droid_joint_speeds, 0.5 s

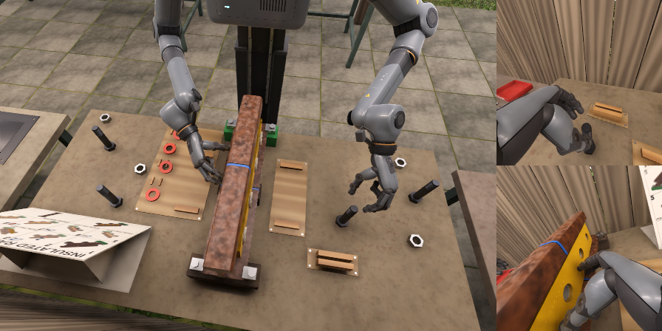R joints -16 25 -27 116 48 -34 37, 441 -48 112, -2 87 -50, 99 -3 -10, 95, tips 17 -10 123, 28 99 125, 6 104 125, -13 40 66. L joints -14 58 -20 115 9 -44 100, 519 353 150, 32 -36 -88, -75 -66 0, 41, tips 17 -18 123, 26 -76 125, 6 -75 124, -13 -40 67. Torso joints 773. Base. Camera 840 87 795, -51 -8 -86, -15 99 0

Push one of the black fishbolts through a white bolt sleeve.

[0.00, 0.00, 0.00, 0.00, 0.00, 0.00, 0.00, 0.16, 0.000, 0.000, 0.000, 0.000, 0.000, 0.000, 0.000, 0.000, 0.000, 0.000, 0.000, 0.000, -0.04, 0.00, 0.05, -0.02, -0.01, -0.02, 0.02, 0.57, 0.000, 0.000, 0.000, 0.000, 0.000, 0.000, 0.000, 0.000, 0.000, 0.000, 0.000, 0.000, 0.000, 0.000, 0.000, 0.000]
